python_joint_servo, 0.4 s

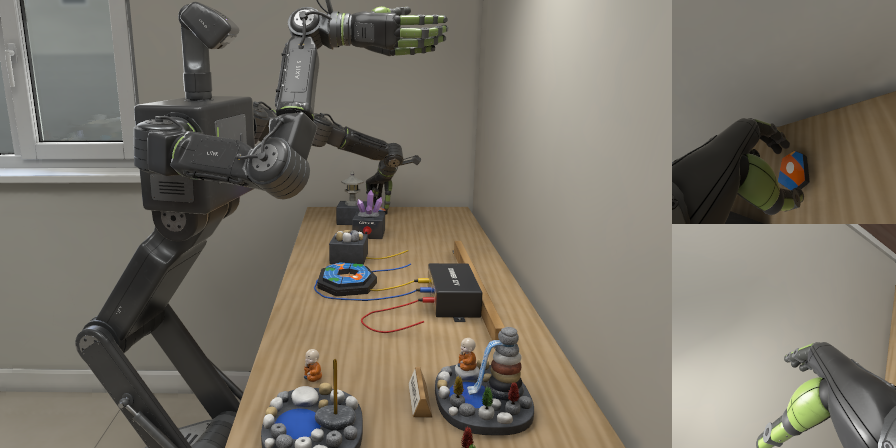R joints 84 20 -32 110 20 -90 142, 559 -93 631, 72 67 15, 69 -69 -23, 96, tips 15 -12 123, 21 106 124, 4 106 125, -13 107 122, -28 104 102. L joints 60 73 -84 40 63 -75 104, 293 793 35, -2 2 -100, 61 -79 -2, 57, tips 15 -11 124, 24 -83 126, 7 -83 126, -10 -40 66, -22 -39 59. Torso joints 427. Base. Camera 753 -1347 579, -27 92 -27, 96 28 -1
right.servo_j([1.470, 0.357, -0.562, 1.917, 0.351, -1.569, 2.483])
right.gripper.move(0.096)
right.move_thumb(0.015, -0.012, 0.123)
right.move_index(0.021, 0.106, 0.124)
right.move_middle(0.004, 0.106, 0.125)
right.move_ring(-0.013, 0.107, 0.122)
right.move_little(-0.028, 0.104, 0.102)
left.servo_j([1.045, 1.277, -1.463, 0.691, 1.091, -1.304, 1.820])
left.gripper.move(0.057)
left.move_thumb(0.015, -0.011, 0.124)
left.move_index(0.024, -0.083, 0.126)
left.move_middle(0.007, -0.083, 0.126)
left.move_ring(-0.010, -0.040, 0.066)
left.move_little(-0.022, -0.039, 0.059)
torso.move(0.427)
base.move(0.000, 0.000, 0.000)

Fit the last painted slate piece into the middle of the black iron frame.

left.servo_j([1.007, 1.241, -1.460, 0.639, 1.107, -1.267, 1.820])
left.gripper.move(0.045)
left.move_thumb(0.015, -0.017, 0.124)
left.move_index(0.024, -0.077, 0.126)
left.move_middle(0.007, -0.077, 0.125)
left.move_little(-0.021, -0.039, 0.060)
